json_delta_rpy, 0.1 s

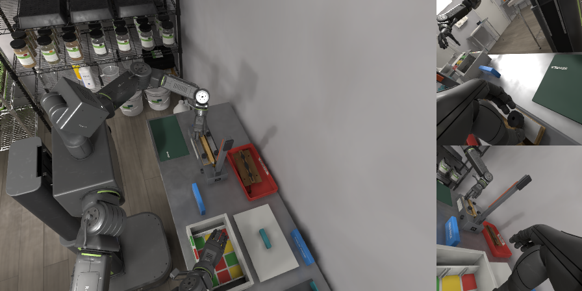R 366 -340 1041, 31 33 -89, 61 65 45, 81, tips 13 -11 103, 18 89 104, 3 89 105, -11 90 102, -24 88 86. L 490 211 940, 0 1 -100, 44 90 0, 31, tips 13 -17 105, 20 -61 105, 5 -61 105, -8 -34 55, -18 -32 50. Base. Camera 232 -575 1978, 26 54 -80, 93 -35 7

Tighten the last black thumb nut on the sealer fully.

{"left": {"position": {"x": 4.3, "y": 0.3, "z": 4.6}, "rotation": {"roll": 0.1, "pitch": -0.2, "yaw": 9.8}, "grip": 0.39}}
